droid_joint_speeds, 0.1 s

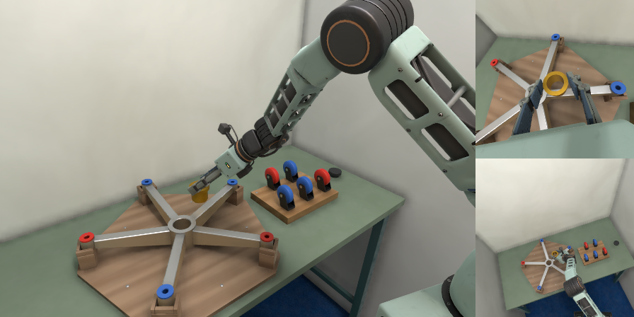R joints -46 43 -30 105 111 33 64, 619 332 172, 49 52 -70, 72 -69 0, 59. Torso joints 353. Base. Camera -143 488 647, 84 -29 -46, -32 -95 1

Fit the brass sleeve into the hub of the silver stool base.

[-0.54, 0.09, -0.11, 0.12, 0.58, -0.15, -0.18, 0.64, 0.008, 0.000, 0.000, 0.00]
